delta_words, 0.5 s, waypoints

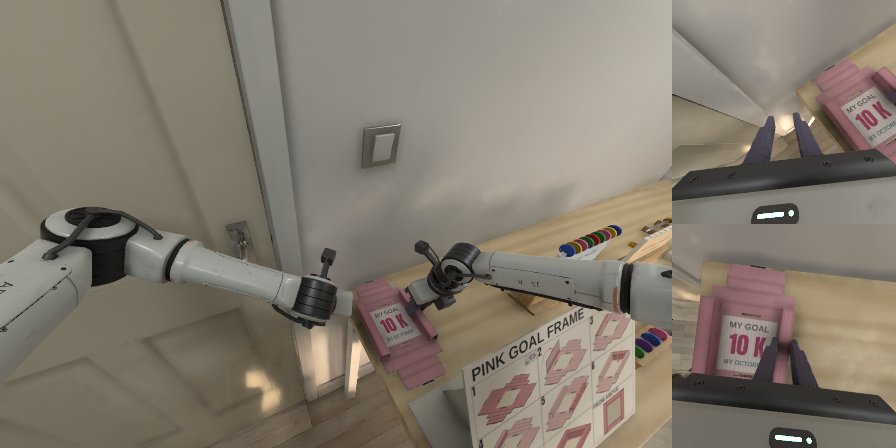R 218 586 391, -9 96 26, 94 0 34, 22. L -32 538 372, 0 84 54, 100 4 -7, 34. Base. Camera 610, 0 60 80, 100 0 0

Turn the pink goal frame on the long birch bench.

R left 18 away 20 ccw 24 close 6 L right 0 B500500500
